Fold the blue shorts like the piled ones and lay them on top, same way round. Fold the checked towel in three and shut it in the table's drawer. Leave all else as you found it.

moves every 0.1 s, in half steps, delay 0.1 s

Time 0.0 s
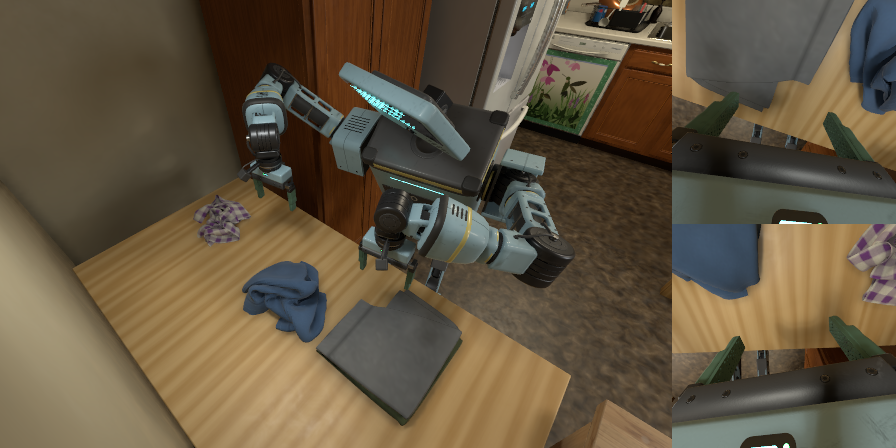C544 R452661449500600500415500552110e449602526 L527669382501600500414501552110e600631365

hold
B501498499
B502492496
B503487493
B503488493
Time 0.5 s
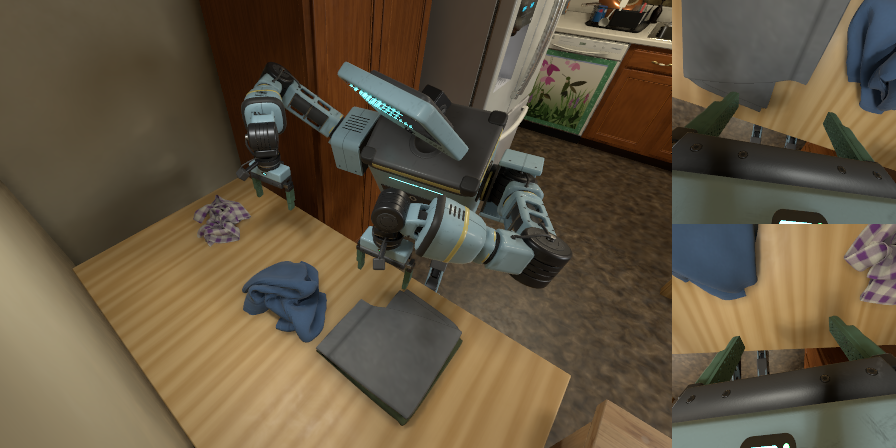C544 R450660450500600500415500553110e448602527 L525669383500600500415500552110e598631366

hold
hold
B500500500
B500498499
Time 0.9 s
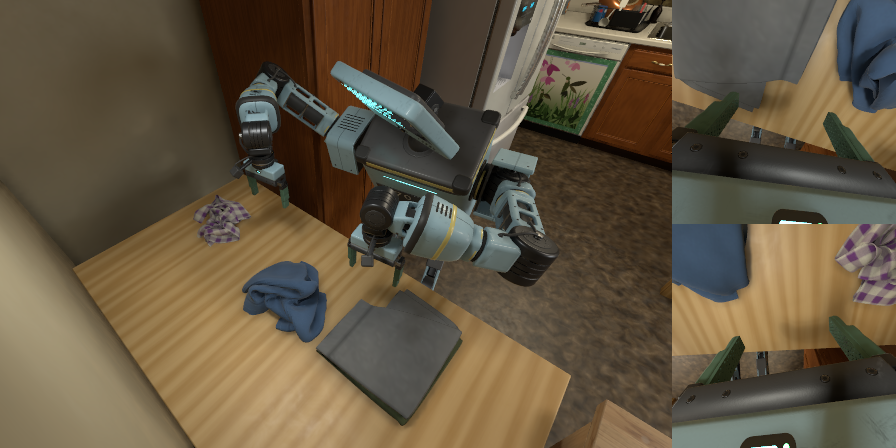C544 R447661452500600500416500554110e445602529 L521669384501600500415501553110e593631367

B500497498
B501496498
B502495498
B502494497
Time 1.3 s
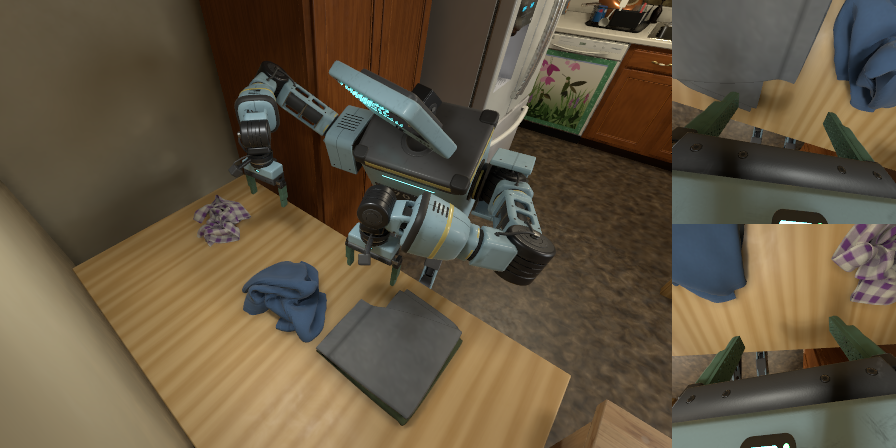C544 R446661454500600500416500554110e444602530 L519669385500600500416501554110e591631367

B501493496
B501493496
B502492496
B502492496
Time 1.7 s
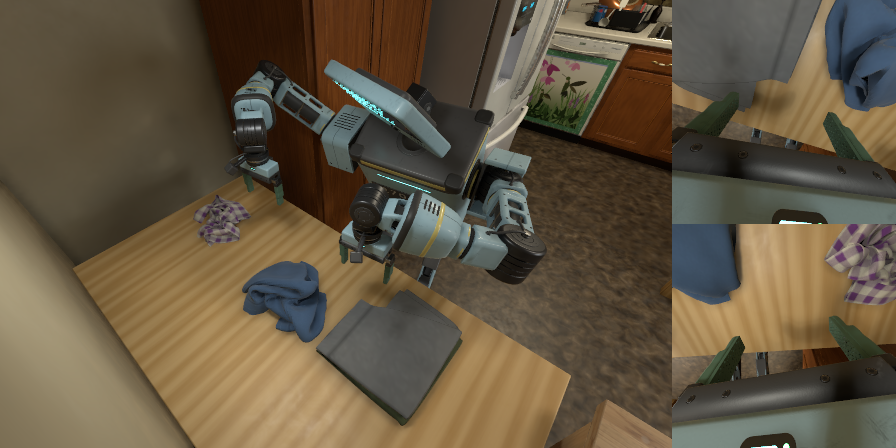C544 R442661456500600500417500555110e442602533 L515669387501600500416501555110e587631368

B502491495
B502491495
B503490495
B503490495
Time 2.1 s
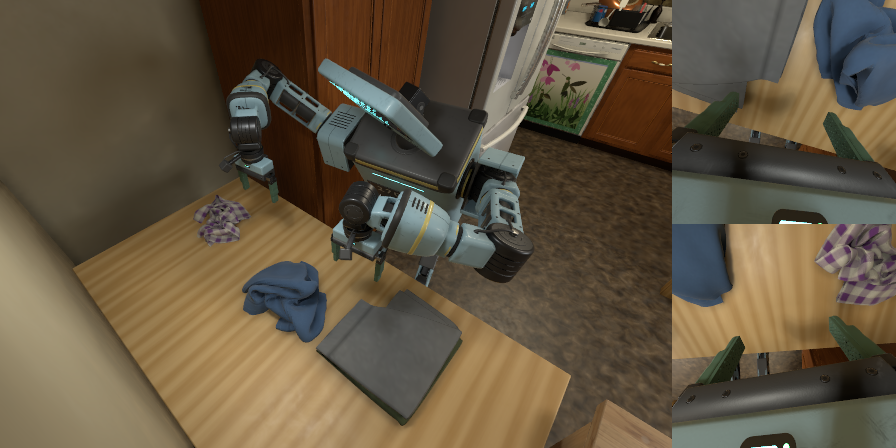C544 R438661459500600500417500556110e439602536 L509669389501600500417501556110e582631369

B502490494
B502490494
B502490494
B503490494
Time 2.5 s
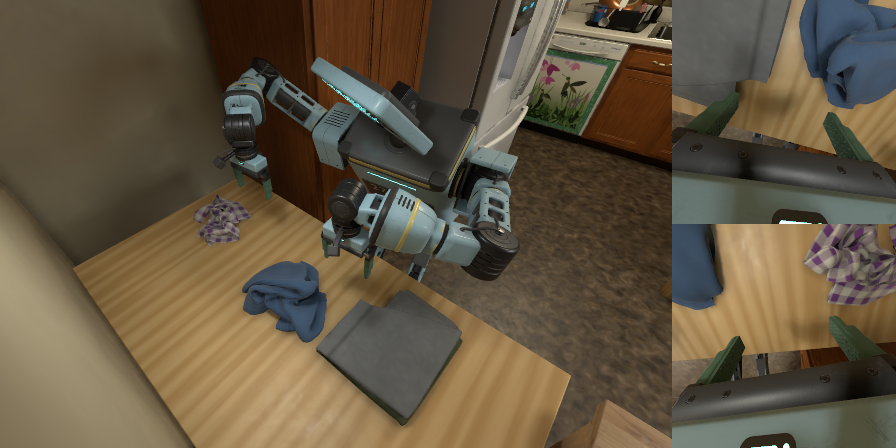C544 R433661463500600500418500558110e435602540 L503669392500600500418501557110e575631370

B503490495
B503490495
B502490495
B502490495
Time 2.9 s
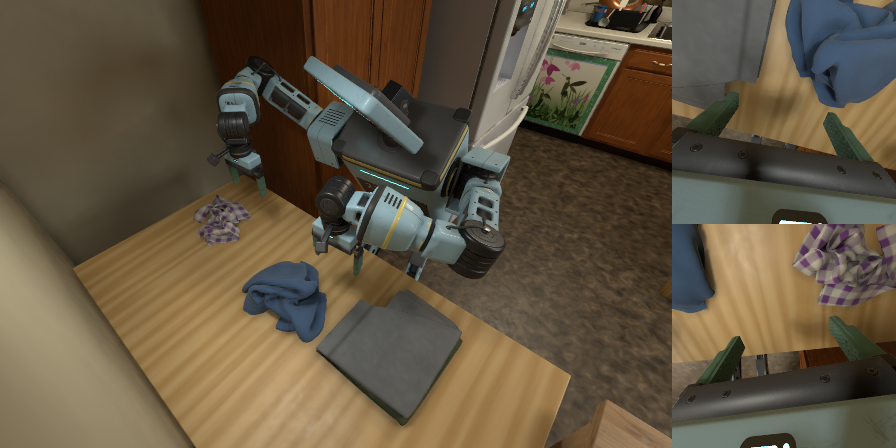C544 R428661467500600500419500559110e432602543 L497669394501600500419501559110e569631372

B502491495
B502491495
B502492495
B502493496
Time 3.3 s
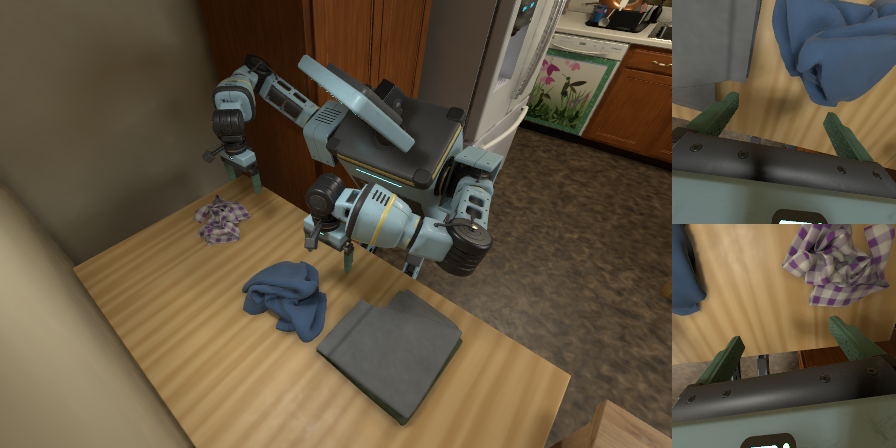C544 R424661471500600500420500560110e428602547 L491669397501600500420501560110e563631373

B502493496
B501494497
B501495497
B501496498
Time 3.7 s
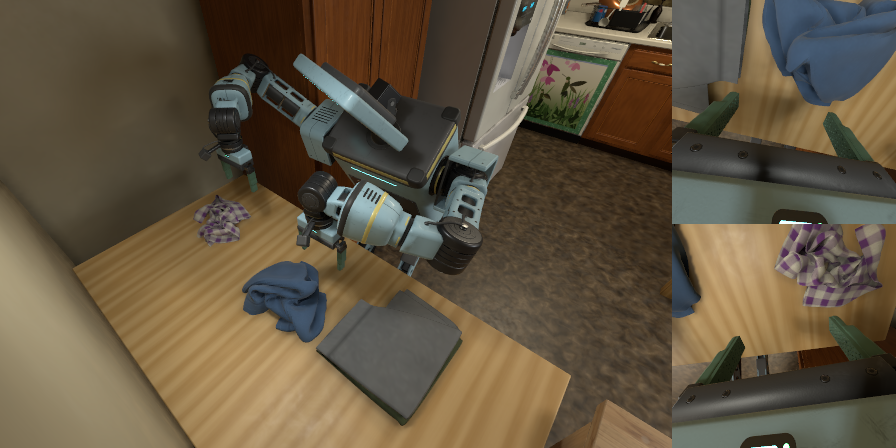C544 R421661473500600500421500561110e426602550 L488669399501600500421501561110e558631375

B501496498
B501497499
B501498499
hold
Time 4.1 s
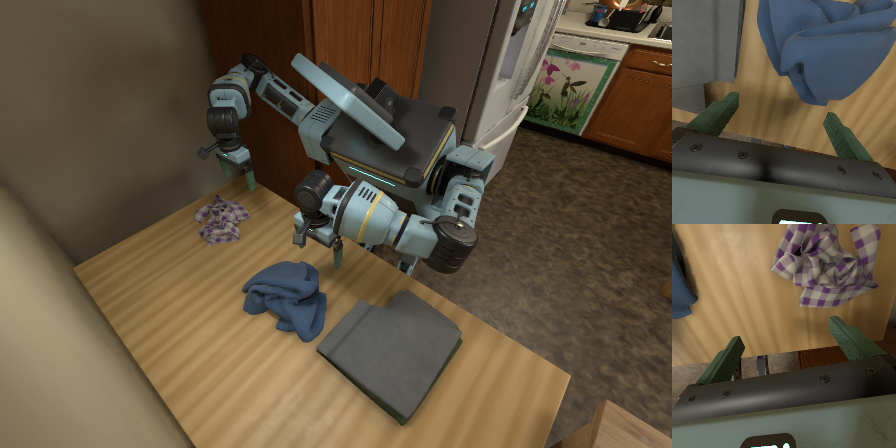C544 R419661475500600500421500562110e425602551 L486669400501600500421501561110e556631375

hold
hold
hold
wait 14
L485500485499502502500e495490504
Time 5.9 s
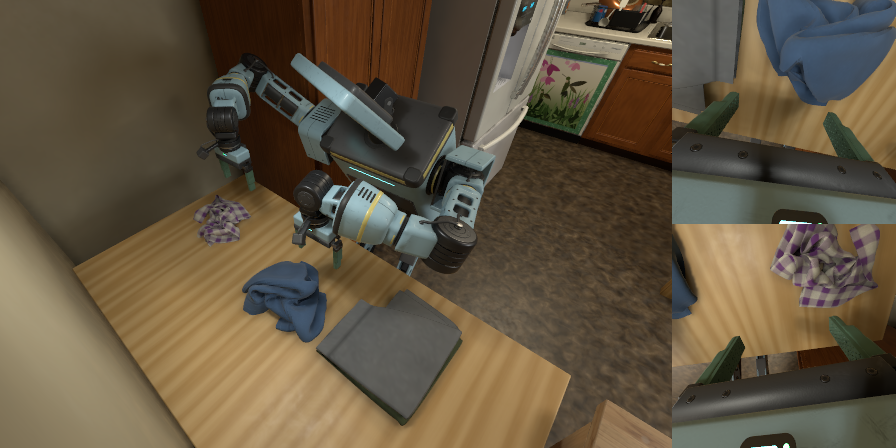C544 R419661475500600500421500562110e425602551 L485669400500600500421501561110e556631375

L469500468e493476510
L455500452496502503500
L448498441495504504500
L443500436495506504500
